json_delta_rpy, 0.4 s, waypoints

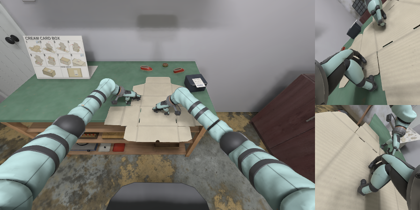R 540 -14 820, 0 0 -100, 26 97 1, 25, tips 13 13 90, 13 65 91, 5 37 63. L 631 161 821, 5 -11 -99, -40 91 -11, 27, tips 12 -12 91, 14 -66 92, 5 -37 62. Base. Head 1 44. Camera 125 2 1390, 65 1 -76, 1 -100 0

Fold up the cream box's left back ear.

{"right": {"position": {"x": -0.1, "y": -0.3, "z": -5.8}, "rotation": {"roll": -0.3, "pitch": 0.2, "yaw": 0.0}, "grip": 0.32, "thumb": {"thumb_x": 0.9, "thumb_y": 0.0, "thumb_z": 1.0}, "index": {"index_x": -1.0, "index_y": 2.0, "index_z": 2.0}, "middle": {"middle_x": 0.0, "middle_y": 0.0, "middle_z": 0.1}}, "left": {"position": {"x": 1.1, "y": -9.1, "z": 27.7}, "rotation": {"roll": -4.4, "pitch": -1.8, "yaw": 0.0}, "grip": 0.31, "thumb": {"thumb_x": 3.0, "thumb_y": -2.1, "thumb_z": 0.1}, "index": {"index_x": -0.1, "index_y": 0.3, "index_z": -0.7}, "middle": {"middle_x": 0.0, "middle_y": 0.0, "middle_z": 0.1}}, "base": {"forward": 0.0, "left": -0.1, "turn_left": 0.0}}
